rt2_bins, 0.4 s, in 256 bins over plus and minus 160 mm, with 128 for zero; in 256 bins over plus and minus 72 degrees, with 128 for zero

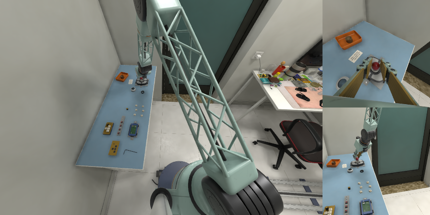R 946 476 91, 57 30 -76, 46 -89 0, 33. Camera 51 214 845, 56 3 -83, 5 -100 0

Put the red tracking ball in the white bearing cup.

0 129 128 127 128 128 128 214
